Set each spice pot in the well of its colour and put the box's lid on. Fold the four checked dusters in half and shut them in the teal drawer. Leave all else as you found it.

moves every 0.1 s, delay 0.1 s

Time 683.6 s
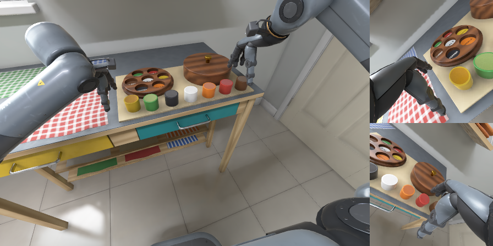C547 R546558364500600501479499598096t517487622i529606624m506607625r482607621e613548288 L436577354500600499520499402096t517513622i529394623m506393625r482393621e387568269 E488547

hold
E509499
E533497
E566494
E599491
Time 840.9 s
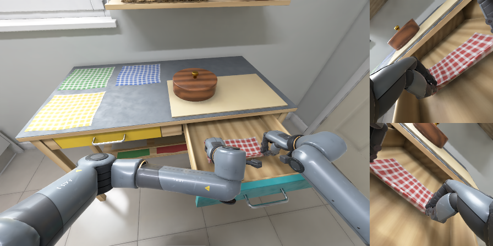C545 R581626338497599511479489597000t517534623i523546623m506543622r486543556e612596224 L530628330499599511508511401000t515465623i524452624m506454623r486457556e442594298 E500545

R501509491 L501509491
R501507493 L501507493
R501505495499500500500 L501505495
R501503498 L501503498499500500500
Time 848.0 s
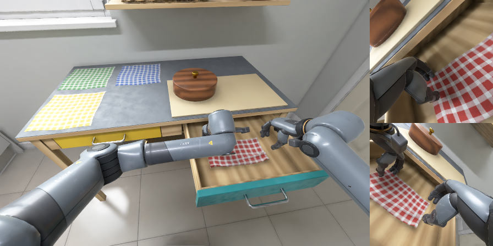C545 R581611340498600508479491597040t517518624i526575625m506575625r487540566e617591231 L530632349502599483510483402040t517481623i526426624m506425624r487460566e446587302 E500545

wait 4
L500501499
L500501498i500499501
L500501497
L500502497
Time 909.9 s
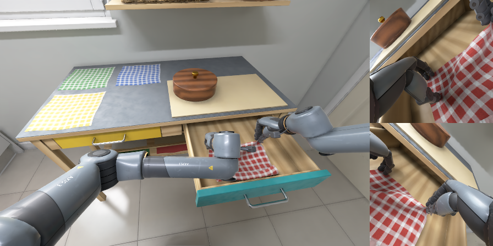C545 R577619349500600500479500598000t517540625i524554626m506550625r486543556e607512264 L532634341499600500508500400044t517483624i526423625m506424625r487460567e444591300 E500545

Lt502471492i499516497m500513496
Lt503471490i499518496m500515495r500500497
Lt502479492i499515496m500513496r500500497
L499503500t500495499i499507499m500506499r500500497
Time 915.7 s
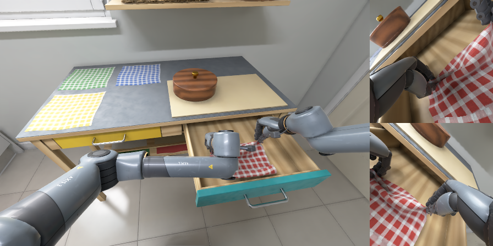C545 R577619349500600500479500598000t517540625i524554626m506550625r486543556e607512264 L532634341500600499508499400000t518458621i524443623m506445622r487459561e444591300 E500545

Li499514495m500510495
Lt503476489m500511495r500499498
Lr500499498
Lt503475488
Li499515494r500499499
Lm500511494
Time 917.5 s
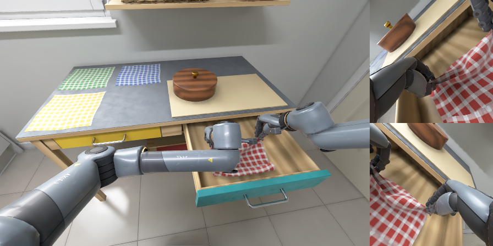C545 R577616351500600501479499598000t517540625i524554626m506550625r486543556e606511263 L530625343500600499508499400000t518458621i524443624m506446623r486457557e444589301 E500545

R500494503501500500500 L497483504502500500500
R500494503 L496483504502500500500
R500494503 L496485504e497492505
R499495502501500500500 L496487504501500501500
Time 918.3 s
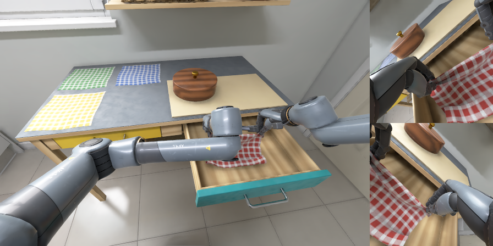C545 R577612353500600503479497598000t517540625i524554626m506550625r486543556e604508262 L528613346499600503508503400000t518458622i524443624m506446623r486457557e442584304 E500545

hold
hold
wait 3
R500495502 L500496502
R500489504501500501500 L500491504501500500500
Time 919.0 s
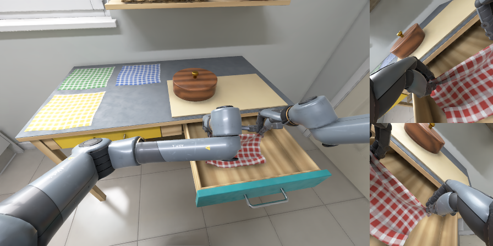C545 R577612353500600503479497598000t517540625i524554626m506550625r486543556e604508262 L528613346499600503508503400000t518458622i524443624m506446623r486457557e442584303 E500545

R499484506502500501500 L499486506502500500500
R498481507502500500500 L499484507502500500500
R498479509502500500500 L498482508502500500500
R498478509503500500500 L498482508503500500500
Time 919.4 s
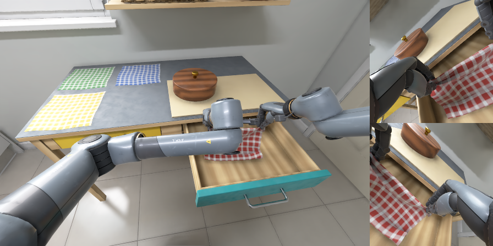C545 R576604356499600505479495598000t517540625i524554626m506550625r486543556e602505261 L528607349499600506508506400000t518458622i524443624m506446623r486457557e442582305 E500545

R499478509503500501500 L498481509503500500500
R499478508502500501500 L499481508503500500500m500511494
R499478508502500500500 L499481508
R498478508502500500500e494493497 L499481507502500500500e501488505
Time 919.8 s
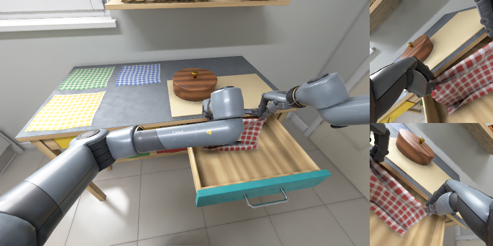C545 R576595360498600509479491597000t517540625i524554626m506550625r486543556e599501260 L527599353499600510508510401000t518458622i524443624m506446623r486457557e443579306 E500545

R498477508502500500500e498496496 L499481507
R500478506e499497496 L499481506502500501500
R500480506501500501500e499497496 L499482506
R499482505501500501500e499498496 L499484505501500500500
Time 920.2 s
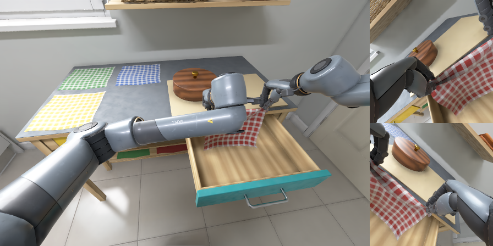C545 R576585363498599511479488597000t517540625i524554626m506550625r486543556e597499258 L527591356498599512508512401000t518458622i524443624m506446623r486457557e443574308 E500545

R499486504 L499488504501500500500
R500490503501500500500 L499491503501500500500
R500494502
hold
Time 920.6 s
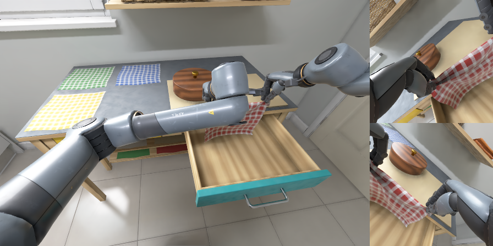C545 R575579365498599513479487597000t517540625i524554626m506550625r486543556e597497256 L526586358498599513508513401000t518458622i524443624m506446623r486457557e444571309 E500545

hold
hold
hold
hold
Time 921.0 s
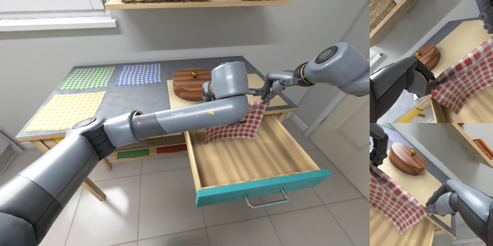C545 R575579365498599513479487597000t517540625i524554626m506550625r486543556e597497256 L526586358498599513508513401000t518458622i524443624m506446623r486457557e444571309 E500545

L500499500
hold
R500500502 L500500502
R499501506 L499501505
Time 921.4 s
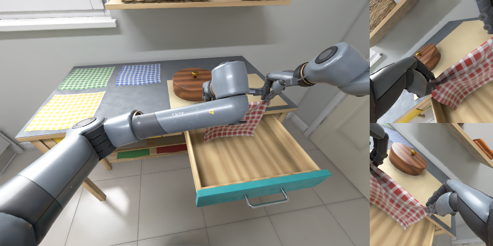C545 R575579365498599513479487597000t517540625i524554626m506550625r486543556e597497256 L526586358498599513508513401000t518458622i524443624m506446623r486457557e444571309 E500545

R498502510501500500500 L499502510501500500500
R498503513 L498502514
R499503515501500501500e504509512 L498503515502500500500
R499503516502500501500e506511512 L498503516
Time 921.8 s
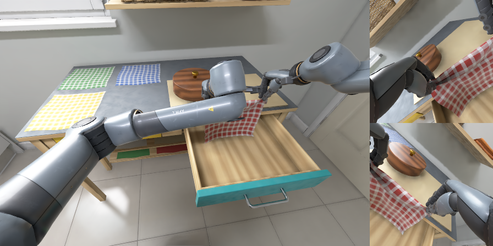C545 R575580370497599514479486597000t517540625i524554626m506550625r486543556e596499260 L526587362498599514508514401000t518458622i524443624m506446623r486457557e444570309 E500545

R499504513e504510510 L498504513
R499506507 L499506507501500500500
R500507499 L500508499
R501506490 L501508491
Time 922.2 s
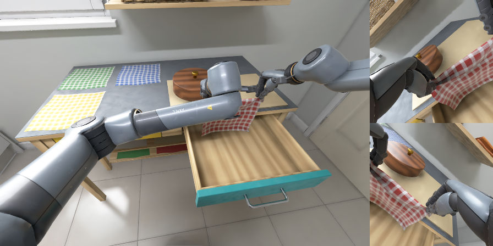C545 R574583374497599515479485597000t517540625i524554626m506550625r486543556e598503264 L525589367498599516508516402000t518458622i524442624m506446623r486457557e444570309 E500545

R502507485 L503507485
R503507484 L503506483499500500500
R502507484499500500500 L503507484
R502507484 L502508485
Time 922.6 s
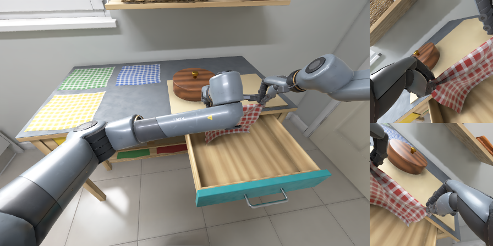C545 R575586368497599515479484596000t517540625i524554626m506550625r486543556e600503261 L526592361498599515508516401000t518458622i524442624m506446623r486457557e443573308 E500545

R502507484499500499500 L502507484499500500500e499503499
R502507484 L502507484
R502507484499500500500 L502507485499500500500
R502508484 L503508484
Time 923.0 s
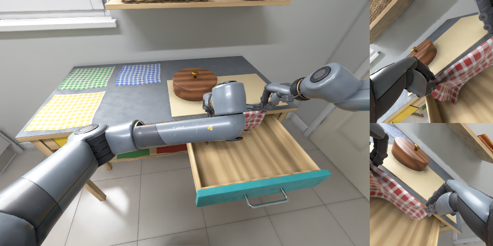C545 R576589361497599514479485597000t517540625i524554626m506550625r486543556e602502257 L527595354498599515508515401000t518458622i524443624m506446623r486457557e443575308 E500545

R502508485499499500500 L503508485499500500500
R502508485 L502508486
R502510486498500499500 L502510486499500500500
R502511486 L502511486498500500500
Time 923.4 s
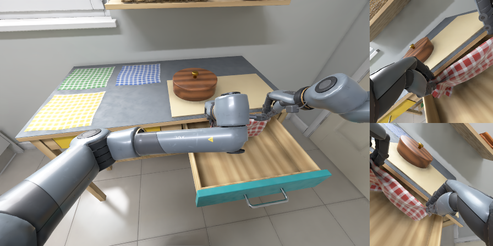C545 R577593354497599513478487597000t517540625i524554626m506550625r486543556e605503252 L528599348499599513507513401000t518458622i524443624m506446623r486457557e443578306 E500545

R502511487498500500500 L501511487
R502511487 L502512488499500500500
R502511487499500500500 L503512488499500500500
R502511487 L502512487498500500500
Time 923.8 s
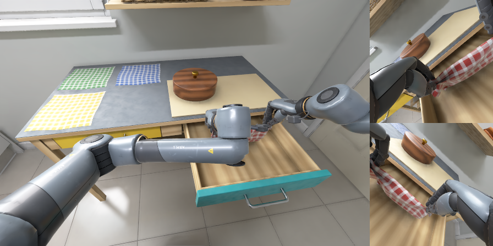C545 R578598349498599511478489597000t517540625i524554626m506550625r486543556e606504250 L529604342499599512508512401000t518458622i524443624m506446623r486457557e443582305 E500545

R502511487498500499500 L501512487
R502512487 L501511488499500500500e500503498
R501512487 L502511488499500500500
R502511487499500500500 L502512488499500500500t503475487
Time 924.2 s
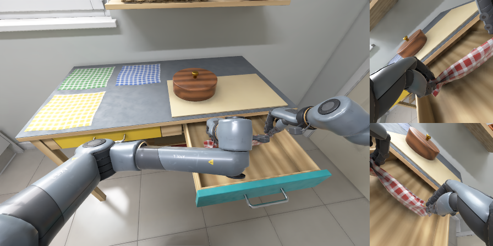C545 R579603343499600509478491597000t517540625i524554626m506550625r486543556e608505248 L530609336499600510508510401000t518458622i524443624m506446623r486457557e444585303 E500545

R502511486 L502512487498500500500
R501511487498500500500 L502512487
R501511488 L502511488499500500500
R502510489 L501510489499500500500
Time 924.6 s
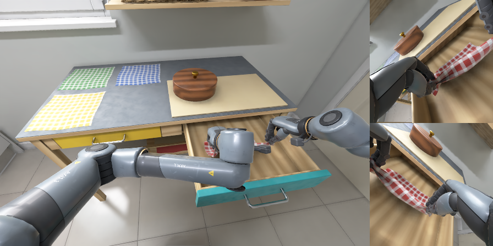C545 R580608337498600507478493597000t517540625i524554626m506550625r486543556e610506246 L531615331499600508508508401000t518458622i524443624m506446623r486457557e444588302 E500545

R502508490499500500500 L501509491
R501506492 L501506493499500500500
R500504496 L501504496
R500501499 L500502498
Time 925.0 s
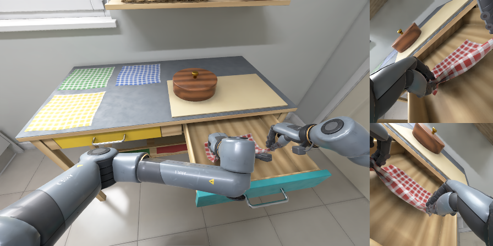C545 R580611333498600506478494597000t517540625i524554626m506550625r486543556e611508244 L531618327499600506508506400000t518458622i524443624m506446623r486457557e444590300 E500545

hold
hold
hold
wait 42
R501500496501500500500 L501499496501500500500
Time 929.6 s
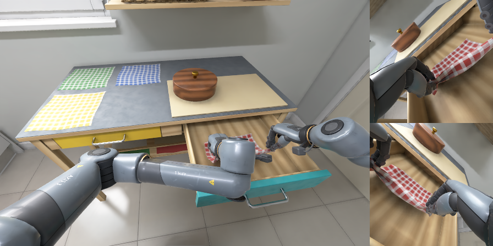C545 R580611333498600506478494597000t517540625i524554626m506550625r486543556e612508244 L531618327499600506508506400000t518458622i524443624m506446623r486457557e444590300 E500545

R501500492502500500500 L501499492502500500500
R502499489503500500500 L501498488503500500500
R501500487503500501500 L502498486504500500500
R501500486504500501500 L502498485504500500500e504498501
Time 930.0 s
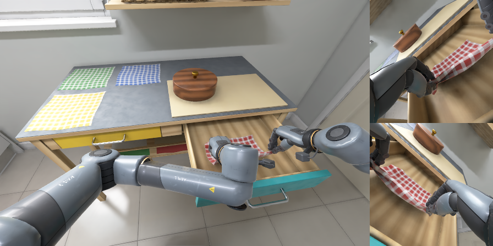C545 R581611330498600510479490597000t517540625i524554626m506550625r486543556e613509240 L532618323499600510508510401000t518458622i524443624m506446623r486457557e445591300 E500545

R501500486504500501500 L502498485504500500500e504493504
R500500489 L502498489e503491506
R500501493501500500500 L501499493501500501500e503492505
L500500497e502496503
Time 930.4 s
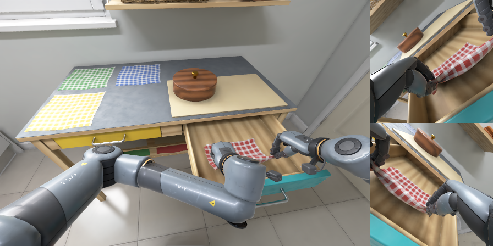C545 R581611325497599514479486597000t517540625i524554626m506550624r486543556e615512233 L532617318499599514508515401000t518458622i524443624m506446623r486457557e446589301 E500545

R500500499 L500499499500500500500
hold
L500500500
hold
hold
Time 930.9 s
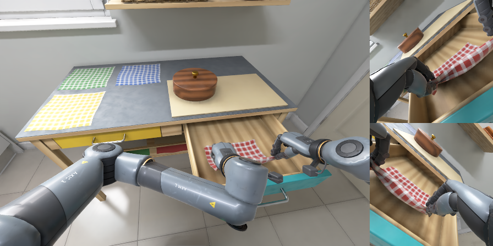C545 R582611324497599514479485597000t517540625i524554626m506550624r486543556e616512231 L532617317498599515508515401000t518458622i524443624m506446623r486457557e447587302 E500545

hold
hold
R500503501498500500500 L499502500499500500500
R499507502497500500500 L499505501498500500500
R499510504496500499500 L499508502497500499500
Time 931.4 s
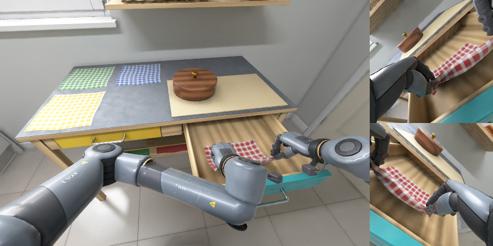C545 R582612325497599513479487597000t517540625i524554626m506550624r486543556e615512232 L532617317498599514508514401000t518458622i524443624m506446623r486457557e447588302 E500545

R498510507495500498500 L498510503496500499500
R497508510496500499500 L497509506496500500500
R497506514498500500500 L497507508497500500500
R497505515498500500500 L498505510497500500500
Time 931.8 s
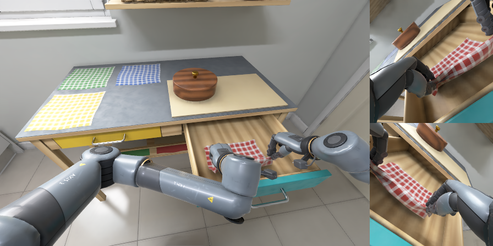C545 R581616328499600506478493597000t517540625i524554626m506550624r486543556e614511241 L532621319499600508508508401000t518458622i524443624m506446623r486457557e445589301 E500545

R498504515 L498504511
R497504515499500499500 L497503512498500499500
R497505515499500499500 L497502512498500499500
R497505515499500499500 L497503512498500500500
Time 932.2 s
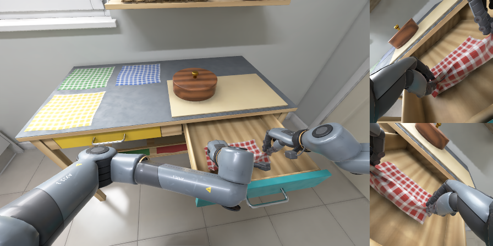C545 R579618335499600504478496598000t517540625i524554626m506550624r486543556e613511249 L531623324499600505508505400000t518458622i524443624m506446623r486457557e443589301 E500545

R498506515499500500500 L498504511498500500500
R498507514499500500500 L498503511e496496502
R498507513 L497504511499500500500e496496502
R498507513499500500500 L497505511e497498501
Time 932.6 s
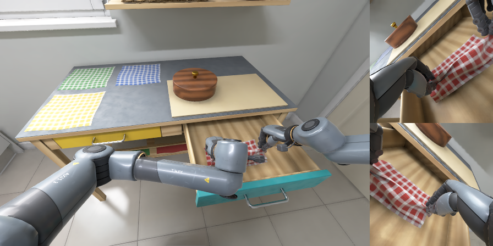C545 R578621341500600502478498598000t516540625i524554626m506550625r486543556e611513257 L530625329499600502508502400000t518458622i524443624m506446623r486457557e441588301 E500545

R498507513 L498505510499500499500e497499500
R498507512499500499500 L498504510499500499500
R498506511 L498504509499500500500
R498505509 L498503506499500500500
